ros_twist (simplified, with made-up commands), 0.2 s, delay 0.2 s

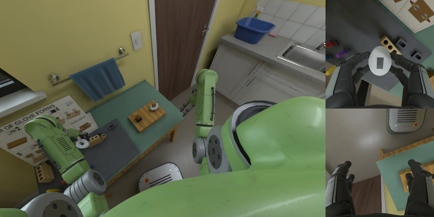R 381 -342 218, 0 0 -100, 0 100 0, 126, tips 18 -74 147, 18 74 147, -18 74 147, -18 -74 147. L 436 362 149, 0 1 -100, 80 -60 0, 41, tips 18 29 146, 18 -28 146, -18 -29 146, -18 29 146. Base. Camera 98 -25 805, 51 -20 -84, -36 -93 0

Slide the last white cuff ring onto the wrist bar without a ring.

right_twist: {linear: {x: 0.000, y: 0.000, z: 0.000}, angular: {x: 0.00, y: 0.00, z: 0.00}}
right_gripper: {position: 0.126}
right_thumb: {thumb_x: 0.000, thumb_y: 0.000, thumb_z: 0.000}
right_index: {index_x: 0.000, index_y: 0.000, index_z: 0.000}
right_middle: {middle_x: 0.000, middle_y: 0.000, middle_z: 0.000}
right_ring: {ring_x: 0.000, ring_y: 0.000, ring_z: 0.000}
left_twist: {linear: {x: 0.064, y: -0.237, z: 0.012}, angular: {x: 0.00, y: 0.01, z: 0.71}}
left_gripper: {position: 0.026}
left_thumb: {thumb_x: 0.000, thumb_y: 0.000, thumb_z: 0.000}
left_index: {index_x: 0.000, index_y: 0.000, index_z: 0.000}
left_middle: {middle_x: 0.000, middle_y: 0.000, middle_z: 0.000}
left_ring: {ring_x: 0.000, ring_y: 0.000, ring_z: 0.000}
cmd_vel: {linear: {x: 0.000, y: 0.000}, angular: {z: 0.00}}
